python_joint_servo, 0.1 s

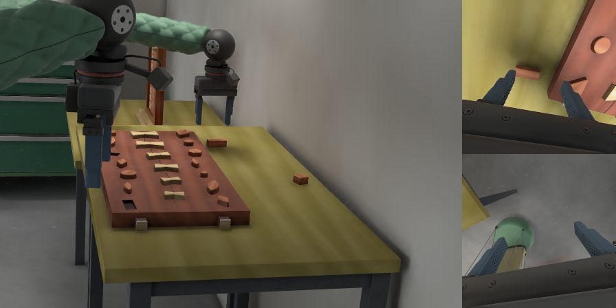R joints 96 88 -77 132 -77 103 -135, 493 -464 234, 0 0 -100, 0 -100 0, 110. L joints 85 77 -88 104 88 -87 -47, 693 573 48, -1 -1 -100, -96 -29 1, 74. Torso joints 628. Base. Camera 605 -1499 568, 7 96 -28, 100 -5 8
right.servo_j([1.679, 1.544, -1.351, 2.307, -1.350, 1.805, -2.353])
right.gripper.move(0.110)
left.servo_j([1.475, 1.348, -1.542, 1.807, 1.540, -1.513, -0.822])
left.gripper.move(0.074)
torso.move(0.628)
base.move(0.000, 0.000, 0.000)

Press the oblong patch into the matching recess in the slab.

left.servo_j([1.462, 1.340, -1.538, 1.756, 1.532, -1.499, -0.856])
